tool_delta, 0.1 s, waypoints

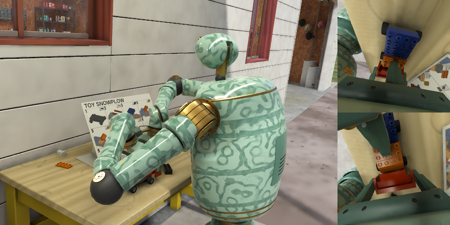R -39 529 1203, -11 99 -12, -78 -1 62, 95. L -83 514 1146, 27 89 36, -79 -1 61, 0. Base. Camera 590, 2 25 97, 100 -8 0

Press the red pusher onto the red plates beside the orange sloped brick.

R501501501500500500488 L507500511500502500500 B500500500
